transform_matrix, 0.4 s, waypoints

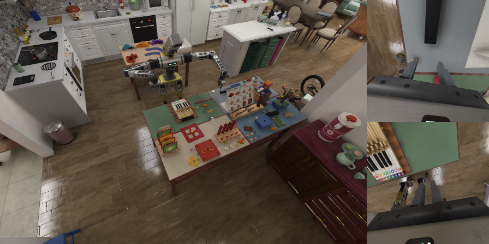R 350 -270 281, 0 0 -100, 0 -100 0, 15. L 353 552 115, 0 -1 -100, 99 -14 0, 49. Base. Camera 1618 -468 1407, -55 23 -80, 36 93 3
right matrix: 1.000 -0.002 0.002 0.350 -0.002 -1.000 -0.003 -0.270 0.002 0.003 -1.000 0.281; gripper: 0.015
left matrix: 0.137 0.991 0.000 0.353 0.991 -0.137 -0.007 0.552 -0.007 0.001 -1.000 0.115; gripper: 0.049
base: 0.000 0.000 0.000

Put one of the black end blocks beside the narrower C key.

right matrix: 1.000 -0.002 -0.002 0.351 -0.002 -1.000 -0.004 -0.269 -0.002 0.004 -1.000 0.281
left matrix: -0.010 1.000 0.003 0.353 1.000 0.010 0.000 0.617 0.000 0.003 -1.000 0.082
